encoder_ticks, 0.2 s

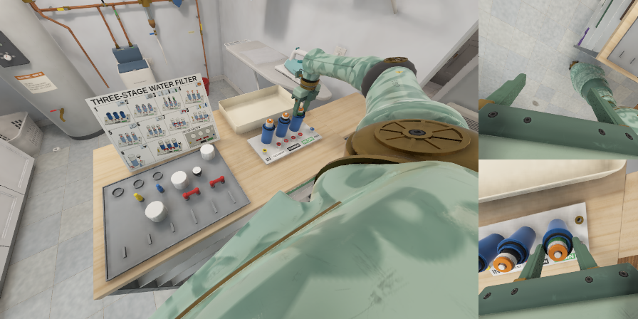R joints 73 79 -83 53 120 -91 15, 366 -696 121, -2 -3 -100, -23 -97 3, 49. L joints -17 87 46 115 160 -149 87, 318 466 334, 0 0 -100, 0 -100 0, 110. Torso joints 406. Base. Head -43 52. Camera 98 -51 575, 44 -42 -79, -69 -73 0
2874,2943,1100,2656,3418,1014,2216,49,1854,3043,2568,3361,3863,355,3033,110,406,0,0,2048,1555,2644

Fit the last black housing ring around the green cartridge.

2867,2937,1099,2648,3418,1024,2209,45,1854,3044,2567,3360,3862,356,3032,110,406,0,0,2048,1556,2644
